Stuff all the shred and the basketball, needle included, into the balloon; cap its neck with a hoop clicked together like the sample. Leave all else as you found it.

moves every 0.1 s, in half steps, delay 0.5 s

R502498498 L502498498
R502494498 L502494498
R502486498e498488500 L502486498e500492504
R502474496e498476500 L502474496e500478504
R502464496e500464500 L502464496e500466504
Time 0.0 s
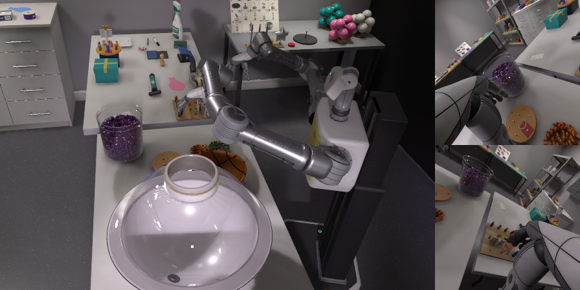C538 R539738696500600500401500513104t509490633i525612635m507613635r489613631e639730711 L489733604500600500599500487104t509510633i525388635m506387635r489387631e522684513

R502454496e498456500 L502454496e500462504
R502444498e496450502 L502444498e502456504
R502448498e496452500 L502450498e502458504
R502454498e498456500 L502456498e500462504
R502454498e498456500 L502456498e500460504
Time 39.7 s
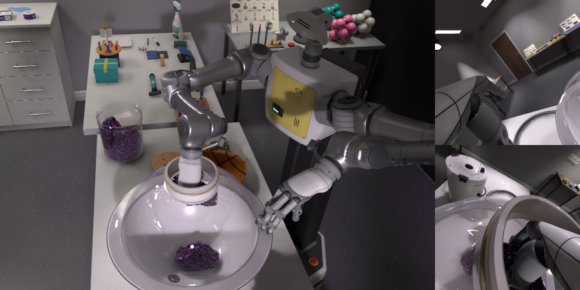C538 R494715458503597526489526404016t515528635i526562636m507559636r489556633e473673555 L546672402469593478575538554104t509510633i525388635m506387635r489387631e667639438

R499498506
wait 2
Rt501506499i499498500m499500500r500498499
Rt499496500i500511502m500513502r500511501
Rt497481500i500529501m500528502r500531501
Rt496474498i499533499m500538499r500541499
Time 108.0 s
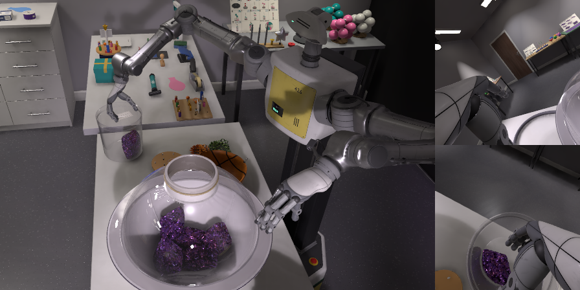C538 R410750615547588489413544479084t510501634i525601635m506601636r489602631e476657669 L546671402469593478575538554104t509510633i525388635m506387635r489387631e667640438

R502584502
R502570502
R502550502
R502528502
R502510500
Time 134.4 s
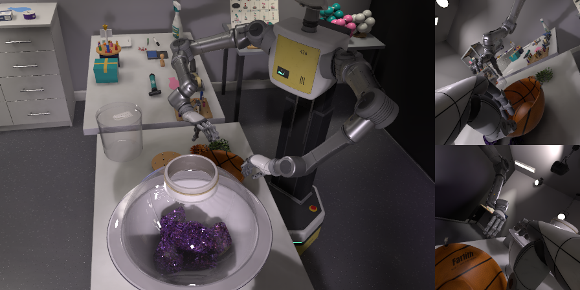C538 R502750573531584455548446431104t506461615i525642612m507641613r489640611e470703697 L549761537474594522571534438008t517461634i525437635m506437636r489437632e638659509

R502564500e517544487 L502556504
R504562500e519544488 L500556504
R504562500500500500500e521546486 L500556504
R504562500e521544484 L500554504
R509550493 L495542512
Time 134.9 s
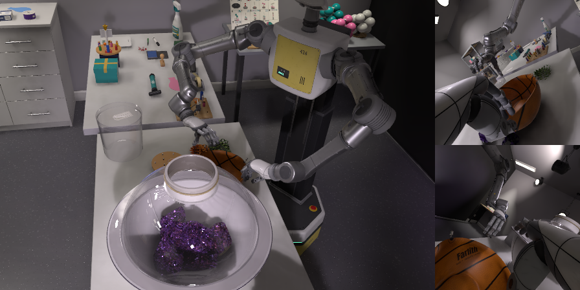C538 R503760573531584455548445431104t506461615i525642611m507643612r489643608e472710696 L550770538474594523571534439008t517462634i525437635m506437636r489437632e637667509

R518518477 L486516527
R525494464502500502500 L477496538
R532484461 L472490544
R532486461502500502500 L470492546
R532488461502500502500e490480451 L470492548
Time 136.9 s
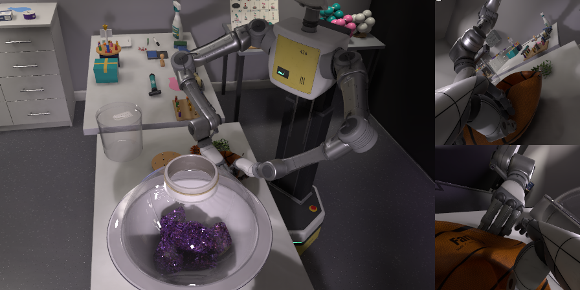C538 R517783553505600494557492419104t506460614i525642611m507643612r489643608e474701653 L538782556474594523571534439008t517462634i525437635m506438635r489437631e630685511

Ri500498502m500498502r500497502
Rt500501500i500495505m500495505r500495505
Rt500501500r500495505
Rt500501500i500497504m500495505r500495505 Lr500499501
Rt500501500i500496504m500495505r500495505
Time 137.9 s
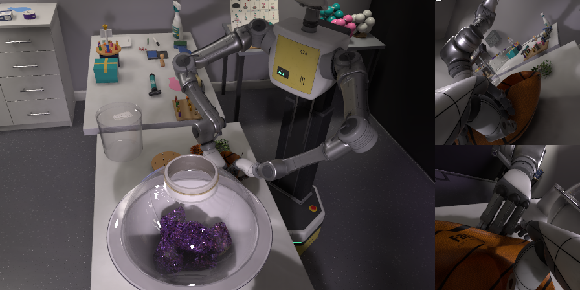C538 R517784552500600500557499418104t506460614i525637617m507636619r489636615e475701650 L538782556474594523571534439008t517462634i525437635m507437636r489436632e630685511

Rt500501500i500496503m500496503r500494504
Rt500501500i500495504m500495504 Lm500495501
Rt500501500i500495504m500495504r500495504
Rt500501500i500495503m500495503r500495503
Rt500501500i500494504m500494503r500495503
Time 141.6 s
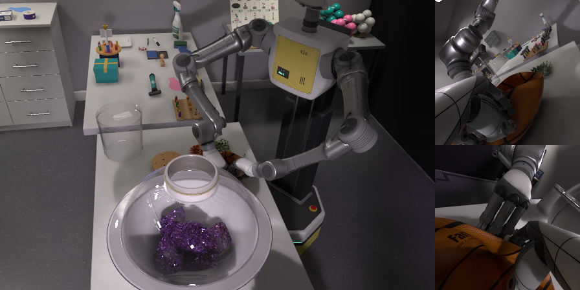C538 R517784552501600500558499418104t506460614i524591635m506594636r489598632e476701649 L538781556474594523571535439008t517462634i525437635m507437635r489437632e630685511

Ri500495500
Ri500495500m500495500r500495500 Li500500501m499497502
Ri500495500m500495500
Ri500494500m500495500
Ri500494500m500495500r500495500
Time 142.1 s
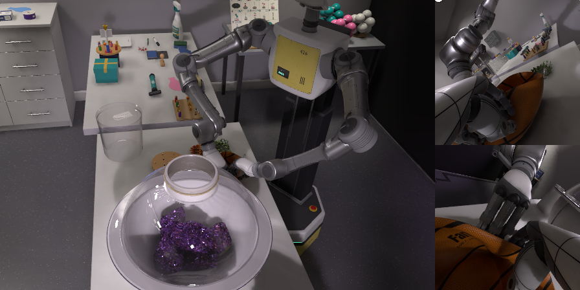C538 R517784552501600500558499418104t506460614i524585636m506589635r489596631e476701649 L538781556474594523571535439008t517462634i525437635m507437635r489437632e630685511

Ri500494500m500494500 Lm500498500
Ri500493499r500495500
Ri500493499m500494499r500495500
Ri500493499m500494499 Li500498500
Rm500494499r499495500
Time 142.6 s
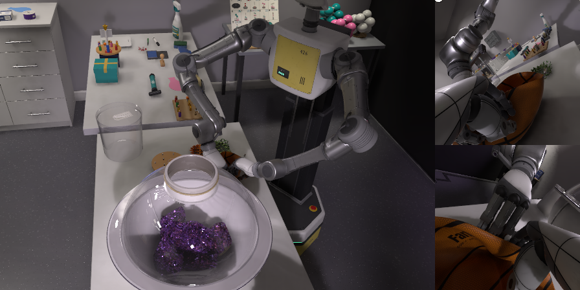C538 R517784552501600500558499418104t506460614i524578636m506585636r489593632e476701649 L538781556474594523571535439008t517462634i525438636m506437636r489437632e630685511

Ri500494500m500494500r499495500 Lm500499500
Ri500494500m500494500r500495500
Ri500494500m500494500r500495500
Ri500492499m500493499r500495499 Li500498500
Ri500492499m500493499r500494499
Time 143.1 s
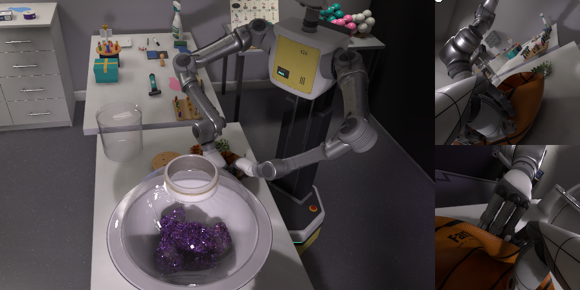C538 R517784552501600500558499418099t506460614i525572636m506580636r489589632e476701649 L537781556474594523571535439008t517462634i525438635m506436636r489437632e630685511

Ri500492499m500493499r500494500
Ri499498499m500494499 Lm501499500
Rm500494499r499495500 Lm501500500
Rm500493499r499494500
Rr500494500
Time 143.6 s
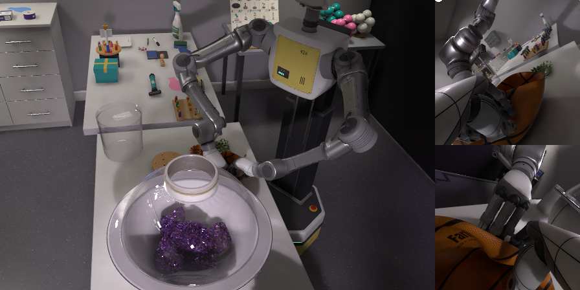C538 R517784552501600500558499418093t506460614i526566636m506574636r489583631e476701649 L537781556474594523571535439008t517462634i525437635m506437635r489437632e630685511

Rt500501501m500498499r500494500
Rt499512508i499490497m500495497r500492499 Lm499500500
Rt498524514i498482493m499490495r500489499 Li501499501
Rt497532517i497478491m499488495r500492498
Rt497530514i496479491m499488496r500493498
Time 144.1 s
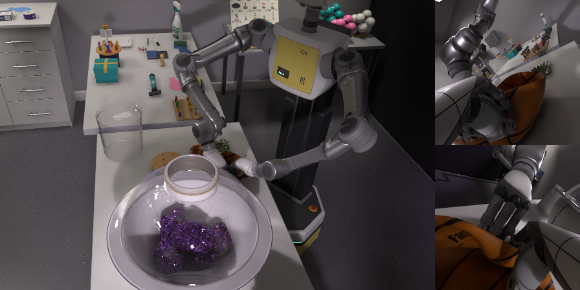C538 R517784552501600500558499418090t506460614i525565635m507568636r489576632e476701649 L537781556474594523571535439009t517462634i525437635m507437635r489437632e630685511

Rt497530509i496481492m500489497r500495499
Rt498531507i494479492m500483497r500497500
Rt499535504i493482493 Li499501500
Rt500539500i495483492m500486497r500498500
Rt500536499m501491497r500498500
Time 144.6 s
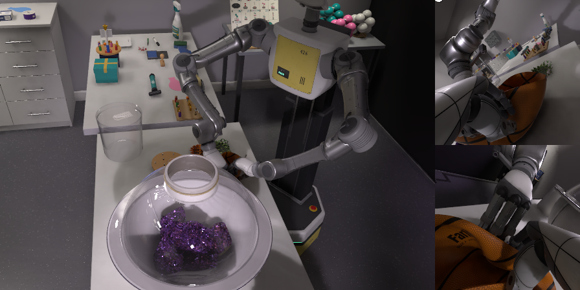C538 R517784552501600500558499418059t507480629i525552632m506559632r489566630e476701649 L537781556474594523571534439009t517462634i526436636m506437635r489437632e629685511

Rt500533499r500497499
Rt500536500
Rt501538496r500498500
Rt502539493
Rt503540490
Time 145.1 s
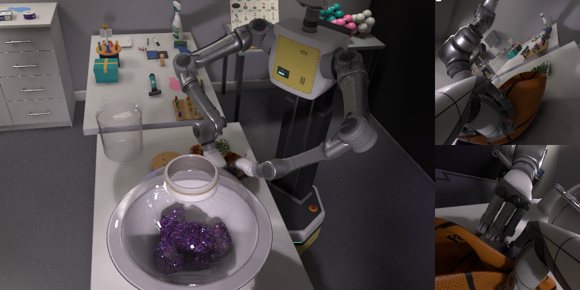C538 R517784552500600500557500418024t511504634i522542631m506546632r488562630e476701649 L537781556474594523571534439009t517462634i525437636m506437635r489437632e629685511

Rt502537490r500498500
Rt502535491
Rt502533491
Rt502533491r500498500
Rt502533492 L506496495
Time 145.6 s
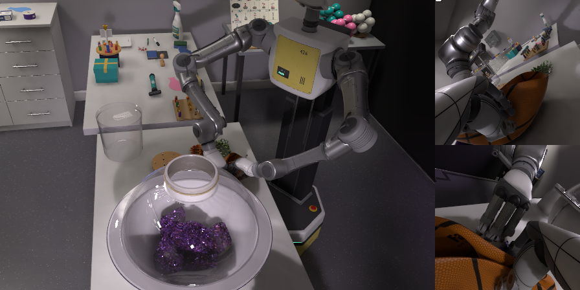C538 R517783552500600500557501418013t513515635i522543631m507547633r488560630e476700649 L537781556474594523571534439008t517462634i525437636m506437635r489437632e629685511

Rt502533492 L520488476
R500500502t502533492r500497499 L532480459
R500492502t502533492 L537476449
R500478502t502533492 L539470447502500500500e508448495
R500458502t502533492 L539456447504502504500e512444495
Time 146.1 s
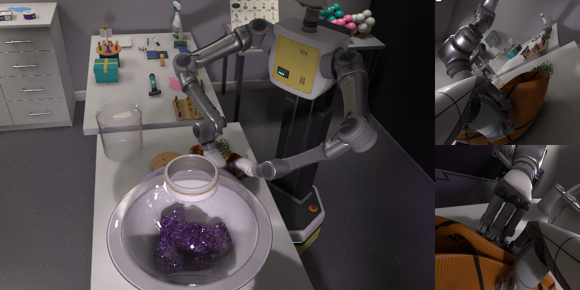C538 R517783552500600500557500418012t513517634i523544632m507547633r488557630e476701649 L538781555474594523571534439008t517462634i525437636m506437635r489437632e630684511

R502438502t502533492 L536438451507502507500
R502422500t502532492 L536420453509500511500
R504414502t502531492 L534416457511500511500e552464498
R502412502t501531492 L531420463511500511500e552478500
R502416502t501531492 L525436470509500509500e542488502
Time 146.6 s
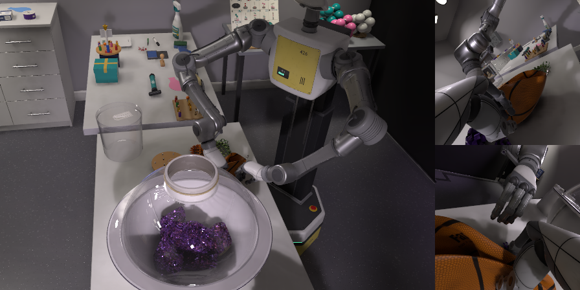C538 R517780552500600501557500418012t513517634i523545632m507547633r488556629e475698650 L547774542473593524570536439008t517462634i525437636m506437635r489437632e635672509

R500422504t501530492 L516456479505500506500
R500420502t501530492 L507472489504500504500
R500424504t501530492 L504488498
R502432504t501530492
R502448502t501530492e498464496
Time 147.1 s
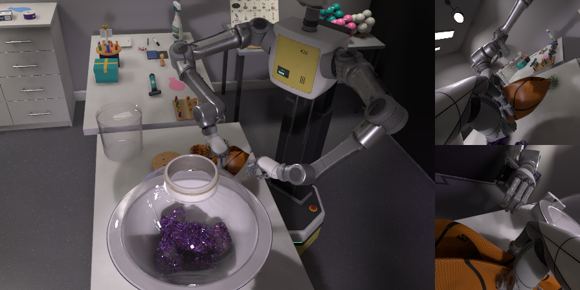C538 R517760552500600499557500418011t513519634i523545632m507547633r488555629e471687652 L555754531464588531567548443008t517462634i525437636m506437635r489437632e649662509

R502468502t501530492e501474494
Rt501530492
Rt501530492
Rt501530492
R500496504502500500500t501530492
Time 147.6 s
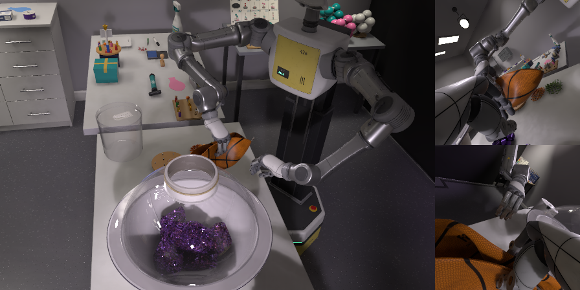C538 R517743552500600499557499418011t513519634i523545632m507547633r488555629e469676652 L555751530462587533566550443008t517462634i525437636m506437635r489437632e652661509

Rt501530492
Rt501530492
Rt501530492
Rt501530492
Rt501530492
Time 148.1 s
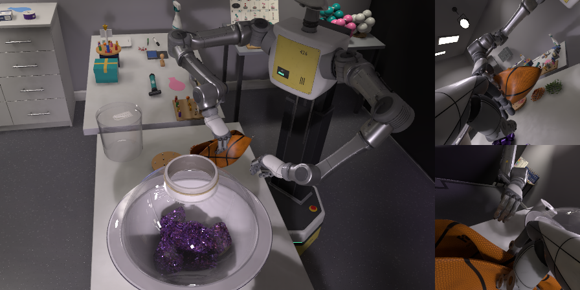C538 R517742552500600500557500418011t513519634i523545632m507547633r488555629e469674652 L555751530462587533566550443008t517462634i525437636m506437635r489437632e652661509

R500494504t501530492
Rt501530492
Rt501530492
Rt501530492
Rt501530492
Rt501530492
R501490506500500500500t501530492 L500492504
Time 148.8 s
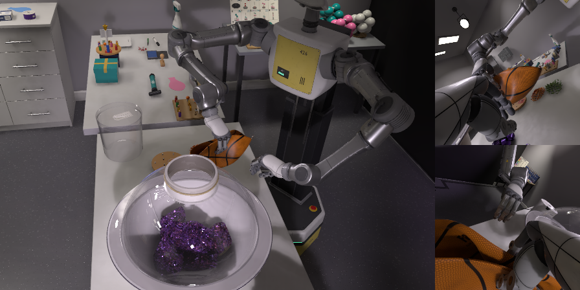C538 R517742552500600500557500418010t513519634i523545632m507547633r488555629e469674652 L555751530462587533566550443008t517462634i525437636m506437635r489437632e652661509

R498464518488492501500t501530492 L494468505
R495436532476482504500t501530492 L487440509502500502500
R491422539472478504500t501530492 L485424513
R492422542472476504500t501530493 L485424513500498502500
R493422540470476503500t501530493 L485426511
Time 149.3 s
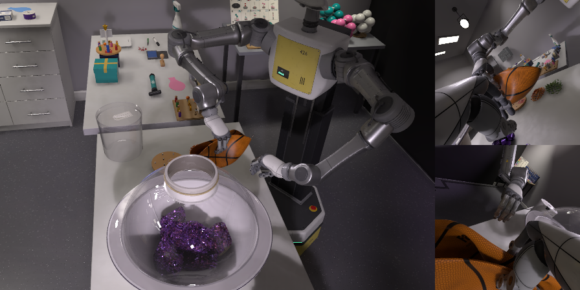C538 R517741552500600500557500418011t513519634i523545632m507547633r488555629e469674653 L555751530462587533566550443008t517462634i525437636m506437635r489437632e652661509

R493422538470478503500t501530493e491474563 L485426511502498500500e497458508
R491424535472478504500t501530493e493472562 L485426511e495456510
R491424535472476504500t501530492e497478558 L485426513502498502500e499460510
R491424537470476503500t501530492e497488558 L485428515e501470508
R493422538470476503500t501530492e499496556 L485428517e499468508
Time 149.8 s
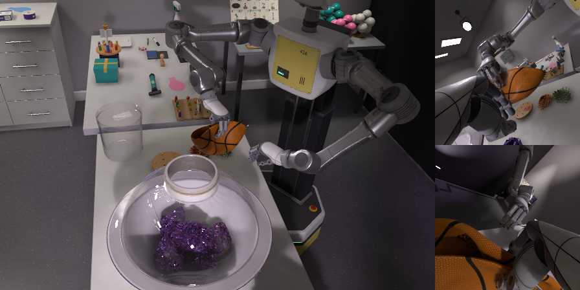C538 R515724560499597474572483433010t514520634i523546632m507547633r488555629e465669670 L552733532461586533566551444008t517462634i525437636m506437635r489437632e655652511

R493424536470476503500t501529492e500508550 L484430519502498502500e497468510
R491426535470476503500t501529492e502516544 L484430519
R491426535470476503500t501529492e501524540 L484430521
R491424535472476504500t501529493e501528530 L484430521502500502500
R491422533470476503500t501529493e504530528 L482430523
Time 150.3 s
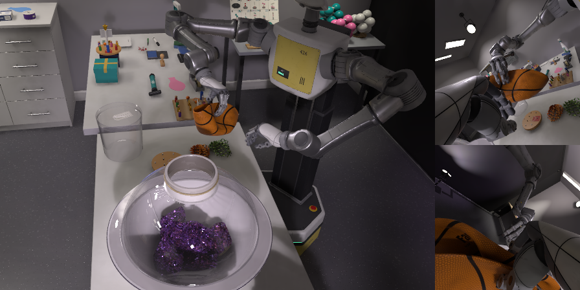C538 R513704568503586449584470455010t514520634i523546633m507547633r488555629e464664687 L547714535460585533566552446008t517462634i525437636m506437635r489437632e656641513

R491428533470476503500t501529493e502538518 L484436523502498502500
R489424533470476503500t501529493e501536512 L482430523
R489428533470474503500t501529493e499536506 L484434525500498502500
R491426533470474503500t501529493e501538494 L484434527500498502500
R491424531470474503500t501529493e500558480 L484434527502498502500
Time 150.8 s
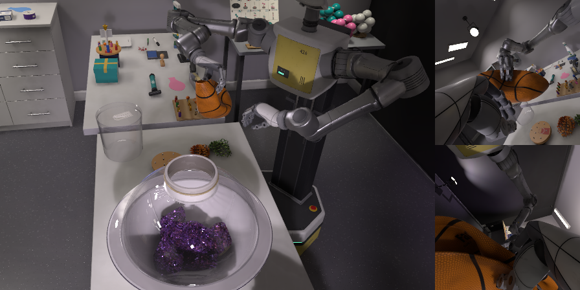C538 R511685576512569429592466482010t514520634i523546633m507548634r488555629e465668699 L543697539458584534566554447008t517462634i525437636m506437635r489437632e657632517

R491426531470476503500t501529493e499574462 L486436527
R489428529468476503500t501529493e502580448 L485438529
R489428529468476503500t501529492e503566440 L483436531502498502500
R489424529468474503500t501529492e504548434 L483436531
R491428529470474503500t501529492e504540426 L485440531
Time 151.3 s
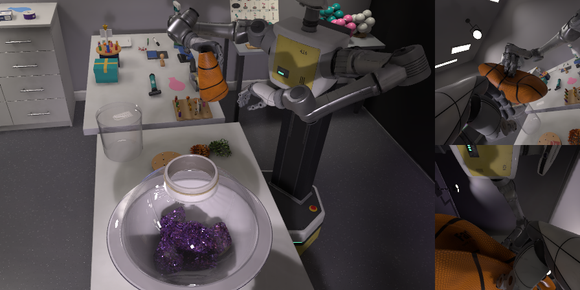C538 R508665584526548416594469512010t514520634i523546633m507548634r488555629e465677701 L537679546457584534566555449008t517462634i525437636m506437635r489437632e656623520

R491424529467476505500t501529493e507532418 L483438533500498502500
R491426529467476505500t501529493e509524416 L483440535
R492428527468476503500t501529493 L485442535502498502500
R494432526472476504500t501529493e509496416 L485446531
R494438522474478504500t501529493e511494421 L487452529
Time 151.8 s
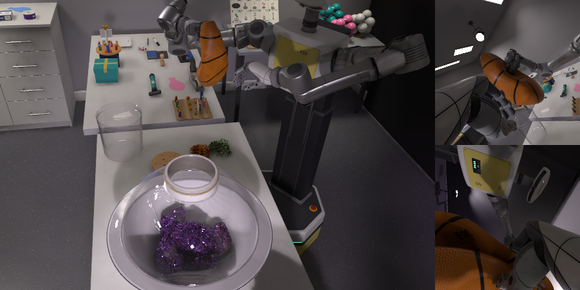C538 R505646591543525413590479539010t514520634i523546633m508548635r488556629e466692687 L532663553456583534566556450008t517462634i525437636m506437635r489437632e655616525

R497454514480484502500t501529493 L492466521
R499470510486490501500t501529493 L497478514
R503484506t501529493 L501488506
Rt501529493
R504496500498498502500t501529493 L504498500500500502500
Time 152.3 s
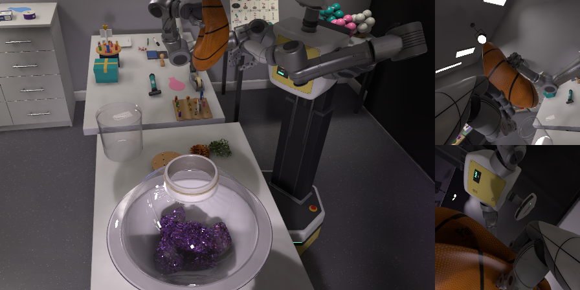C538 R503628599559505419581495559011t514520634i523546633m508549635r488556629e468693669 L527649561455582534567557451008t517462634i525437636m506437635r489437632e652609529

R504496500t501529493
Rt501529493
Rt501529493
R504496502496500500500t501529493
Rt501529493 L506498503
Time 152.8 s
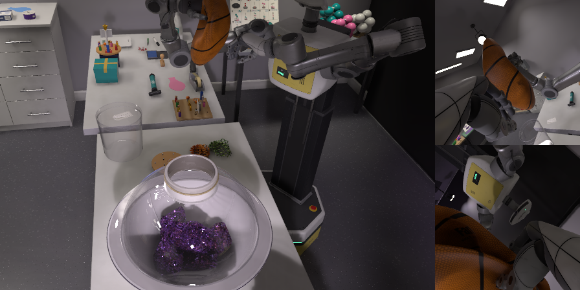C538 R503624600562501422578499562011t514520634i523546633m508549635r488556629e468692665 L527646563454582534566557451008t517462634i525437636m506437635r489437632e651607530

Rt501529493
Rt501529493
Rt501529493
Rt501529493
Rt501529493
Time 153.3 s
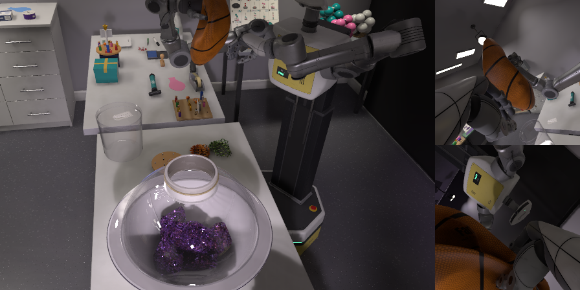C538 R503624600562500422578500562011t514520634i523546633m508549635r488556629e468692665 L527646563454582534566557451008t517462634i525437636m506437635r489437632e651608530

Rt501529493
R502496502t501529493
R502496500t501529493
Rt501529493
Rt501529493
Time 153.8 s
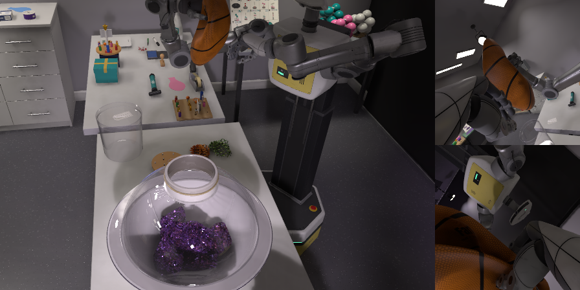C538 R503624600562500422578500562011t514520634i523546633m508549635r488556629e468692665 L527646563454582534566557451008t517462634i525437636m506437635r489437632e652608530

Rt501529493
Rt501529493
Rt501529493 L506498503
Rt501529493
R506496503t501529493
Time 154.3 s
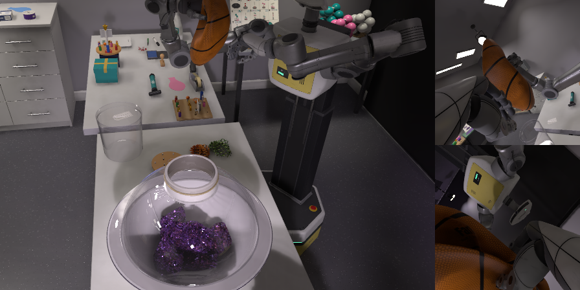C538 R503624599562500422578500562011t514520634i523546633m508549635r488556629e468692665 L527646563454582534566557451008t517462634i525437636m506437635r489437632e652608530

Rt501529493
R506496501t501529493
Rt501529493
Rt501529493
Rt501529493
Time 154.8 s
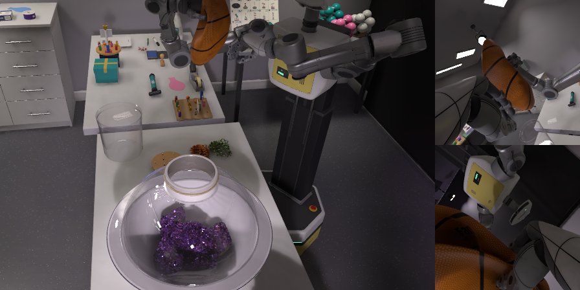C538 R503624599562500422578500562011t514520634i523546633m508549635r488556629e468692665 L527646563454582534566557451008t517462634i525437636m506437635r489437632e652608530

Rt501529493 B501502499
Rt501529493 B504505498
Rt501529493 B508510496
Rt501529493 B511516494
Rt501529493 B515522492
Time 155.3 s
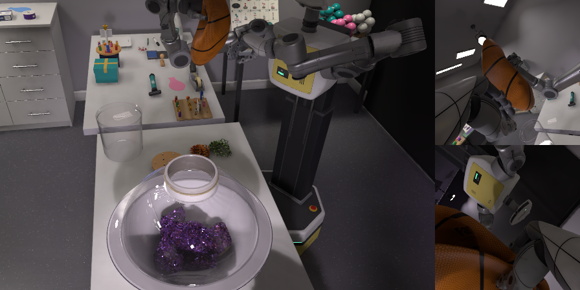C538 R503624599562500422578500562011t514520634i523546633m508549635r488556629e468692665 L527646563454582534566557451008t517462634i525437636m506437635r489437632e652608530

Rt501529493 B519527491
Rt501529493 B522531489
R504496500t501529493 B525535487
Rt501529493 B528539485
Rt501529493 B531544484
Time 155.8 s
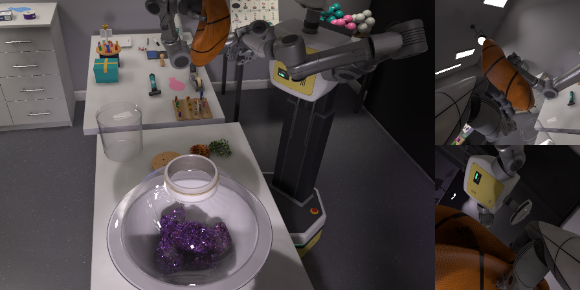C538 R503624594561500421579500561011t514520634i523546633m508549635r488556629e470692659 L527646557455582535565557450008t517462634i525437636m506437635r489437632e651608522

Rt501529493 B534547482
Rt501529493 B536550481
Rt501529493 B538553480
Rt501529493 B540556479
Rt501529493 B542558479
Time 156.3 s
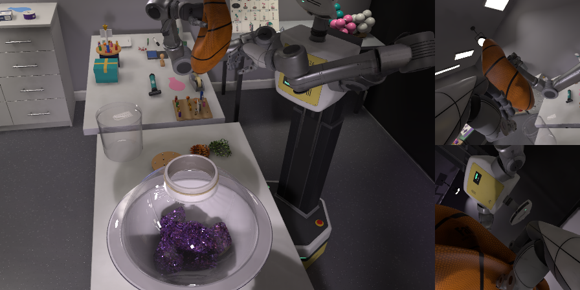C538 R504624577557500418582500557011t514520634i523546633m508549635r488555629e474692644 L526646539457582537563557447008t517462634i525437636m506437635r489437632e648608497

Rt501529493 B543560478
Rt501529493 B544561477
Rt501529492 B545561477
Rt501529492 B545562477
Rt501529493 B545562477
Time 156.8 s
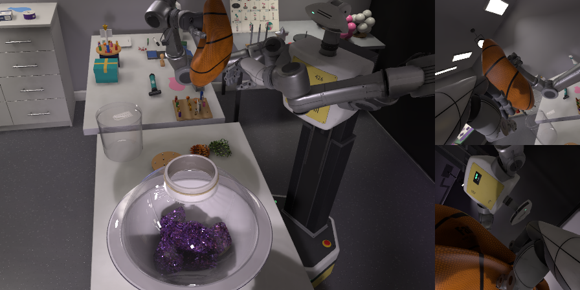C538 R505624551551500414586500551011t514520634i523546632m508549635r488555629e479692620 L523646511459582540559557443008t517462634i525437636m506437635r489437632e642608461

Rt501529493 B544561478
Rt501529493 L504498502 B543560478
Rt501529493 B542558478
Rt501529492 B541556479
Rt501529492 B539554480
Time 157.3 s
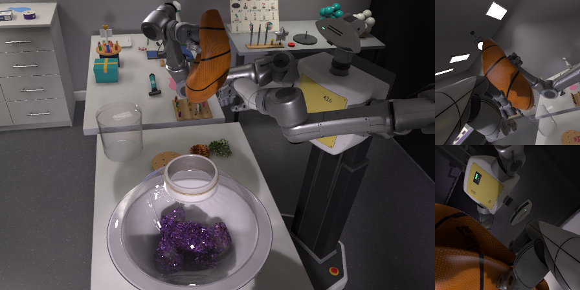C538 R502624521544500410590500544011t514520634i523546632m508549635r488555629e483692592 L518646480463582544554557438008t517462634i525437636m506437635r489437632e632608420

Rt501529492 B537551481
Rt501529493 B535549482
Rt501529493 B532545483
Rt501529493 B529541485
Rt501529492 B526536487
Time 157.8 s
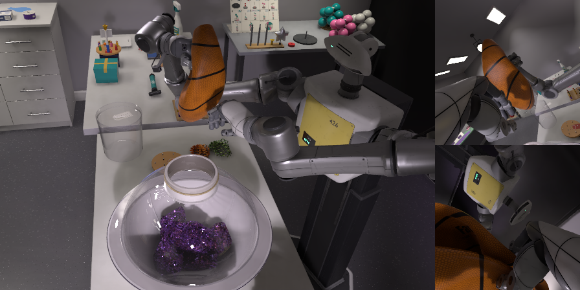C538 R498624493537500407593500537011t514520634i523545632m508549635r488555629e484692566 L510646451466582546549557434008t517462634i525437636m506437635r489437632e620608383

Rt501530492 B523532488
Rt501530492 B520528489
Rt501529492 B516523491
Rt501529492 B512518494
Rt501529493 B509513496
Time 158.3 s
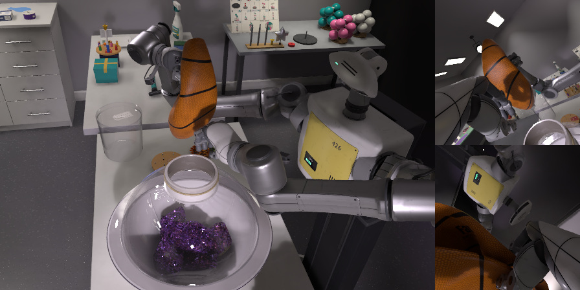C538 R494624473531500405595500531011t514520634i523545632m508549635r488555629e484692547 L503646430469582548545557431008t517462634i525437636m506437635r489437632e608608356

Rt501529493 B505507497
Rt501529493
Rt501530493
Rt501530492
Rt501530492
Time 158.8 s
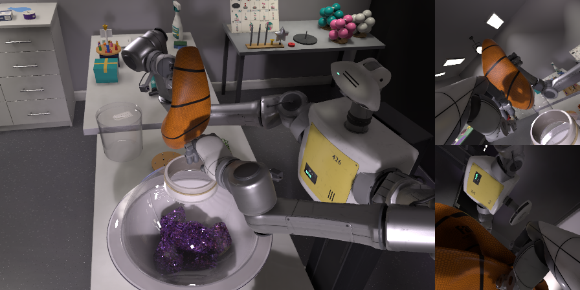C538 R491624463528500404596500528011t514520634i523545632m508549635r488555629e484692537 L499646420471582549543557430008t517462634i525437636m506437635r489437632e602608343

Rt501530492
Rt501530492
Rt501530492
Rt501530492
Rt501530492
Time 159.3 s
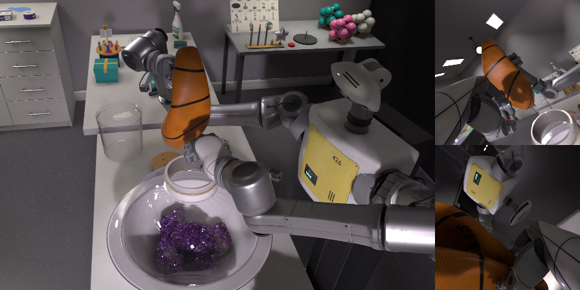C538 R491624464528500404596500528011t514520634i523545632m508549635r488555629e484692537 L499646421471582549542557430008t517462634i525437636m506437635r489437632e602608342

Rt501530492
Rt501530492
R504498498t501530492 L504498498
R513516489t501530492 L513502485
R524542476t501530492 L527508468502500502500
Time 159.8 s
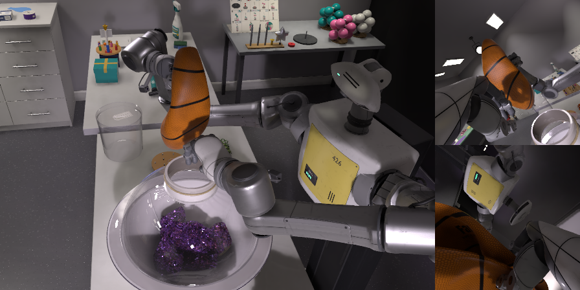C538 R491624463528500404596500528011t514520634i523545632m508549635r488555629e484692537 L499646420471582549542557430008t517462634i525437636m506437635r489437632e602608342

R531556467t501529492 L536510457
R531558465t501530492 L538510455502498502500
R522556476t501530492e516546499 L524516478504498502500
R511556493t501529492e517542508 L507524507506500503500
R502556504t501529492e517540510 L494528526508500503500
